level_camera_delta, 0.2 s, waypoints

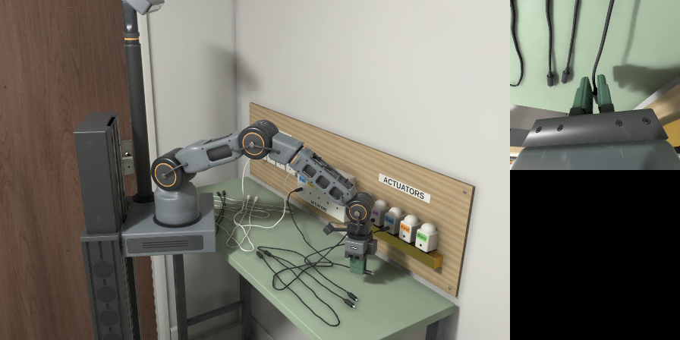R 294 773 1270, 3 100 -2, 47 0 88, 12. Base. Camera 837, 0 35 94, 100 0 0

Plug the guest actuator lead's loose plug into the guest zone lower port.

R468456501500493500489
